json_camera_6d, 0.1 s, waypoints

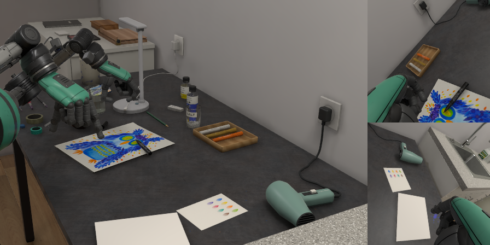R -238 18 1083, -1 93 38, 95 12 -28, 72, tips 15 -12 123, 16 105 124, 6 44 75, -10 40 66, -22 39 60. L -196 -60 1505, -1 93 37, -99 6 -16, 25, tips 16 -18 107, 17 -72 108, 6 -44 75, -10 -40 66, -22 -39 60. Camera 666, 1 -93 -38
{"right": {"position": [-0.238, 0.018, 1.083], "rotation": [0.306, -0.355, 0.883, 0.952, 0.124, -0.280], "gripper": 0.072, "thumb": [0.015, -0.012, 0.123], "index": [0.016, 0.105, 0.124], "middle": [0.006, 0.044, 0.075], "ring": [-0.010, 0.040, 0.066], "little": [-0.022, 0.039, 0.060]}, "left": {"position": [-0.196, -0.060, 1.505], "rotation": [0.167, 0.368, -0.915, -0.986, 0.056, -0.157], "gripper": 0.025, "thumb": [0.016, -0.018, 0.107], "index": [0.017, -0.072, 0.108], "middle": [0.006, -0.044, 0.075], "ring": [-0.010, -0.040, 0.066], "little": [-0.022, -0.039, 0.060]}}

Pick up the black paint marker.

{"right": {"position": [-0.239, 0.018, 1.083], "rotation": [0.306, -0.355, 0.883, 0.952, 0.124, -0.280], "gripper": 0.071, "thumb": [0.015, -0.012, 0.123], "index": [0.016, 0.106, 0.124], "middle": [0.006, 0.043, 0.075], "ring": [-0.010, 0.040, 0.067], "little": [-0.021, 0.039, 0.059]}, "left": {"position": [-0.166, -0.010, 1.509], "rotation": [0.352, 0.351, -0.868, -0.936, 0.134, -0.325], "gripper": 0.018, "thumb": [0.017, -0.027, 0.105], "index": [0.018, -0.066, 0.106], "middle": [0.006, -0.044, 0.072], "ring": [-0.010, -0.041, 0.064], "little": [-0.021, -0.039, 0.058]}}
